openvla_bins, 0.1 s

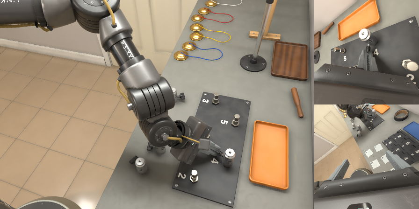R -214 294 302, 44 -13 89, 77 56 -30, 110. L 157 125 690, 75 36 56, -48 87 9, 6. Camera 658, -9 -64 -77

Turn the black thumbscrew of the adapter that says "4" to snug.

128 128 128 128 128 128 255 128 127 128 128 128 128 46
